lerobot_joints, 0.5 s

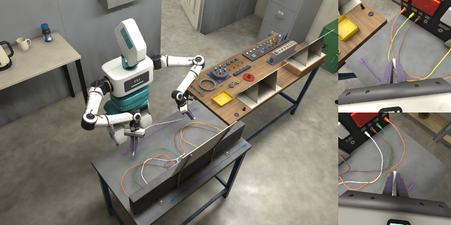R joints 98 43 -112 126 -118 90 -41, 431 -240 96, 34 -32 -88, -78 -62 -8, 10. L joints 103 45 -118 124 -116 89 -47, 440 281 97, 31 39 -87, 78 -63 0, 10. Torso joints 384. Base. Camera 1400 -822 1716, -50 45 -74, 63 77 4
{"right_j1.pos": 98.0, "right_j2.pos": 42.9, "right_j3.pos": -112.5, "right_j4.pos": 126.3, "right_j5.pos": -117.8, "right_j6.pos": 90.3, "right_j7.pos": -40.7, "right_grip.pos": 8, "left_j1.pos": 102.5, "left_j2.pos": 45.4, "left_j3.pos": -118.3, "left_j4.pos": 123.9, "left_j5.pos": -116.5, "left_j6.pos": 88.7, "left_j7.pos": -47.5, "left_grip.pos": 8, "t1.pos": 384.3, "forward.pos": 0.0, "left.pos": 0.0, "turn_left.pos": 0.0}

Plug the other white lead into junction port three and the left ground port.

{"right_j1.pos": 97.1, "right_j2.pos": 28.1, "right_j3.pos": -109.9, "right_j4.pos": 114.5, "right_j5.pos": -119.2, "right_j6.pos": 81.5, "right_j7.pos": -53.2, "right_grip.pos": 0, "left_j1.pos": 104.6, "left_j2.pos": 51.2, "left_j3.pos": -120.2, "left_j4.pos": 117.7, "left_j5.pos": -121.4, "left_j6.pos": 75.1, "left_j7.pos": -73.7, "left_grip.pos": 0, "t1.pos": 384.0, "forward.pos": 0.1, "left.pos": 0.0, "turn_left.pos": 0.0}
